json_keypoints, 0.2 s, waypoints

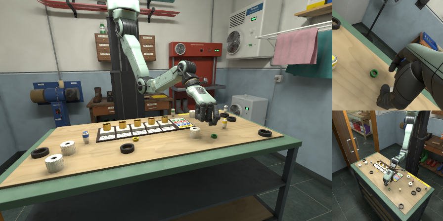R 707 230 64, 4 0 -100, 100 8 4, 23, tips 22 27 129, 22 86 131, 8 52 89, -13 48 80. Base. Camera 1236 -121 300, -91 31 -27, 32 95 -2
{"arm": {"points": [701.4, 230.8, 183.6, 685.1, 228.7, 62.8, 728.3, 232.2, 64.7], "thumb": [22.4, 26.9, 128.6], "index": [22.2, 86.3, 130.9], "middle": [8.1, 52.4, 89.3], "ring": [-13.4, 48.0, 79.8]}, "base": [0.0, 0.0, 0.000]}

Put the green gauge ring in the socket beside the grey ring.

{"arm": {"points": [722.7, 253.8, 166.4, 707.2, 252.4, 45.5, 750.5, 256.0, 47.7], "thumb": [21.6, 26.7, 128.9], "index": [22.1, 86.4, 130.9], "middle": [8.1, 52.2, 89.0], "ring": [-13.4, 48.0, 79.9]}, "base": [-0.1, 0.0, 0.000]}
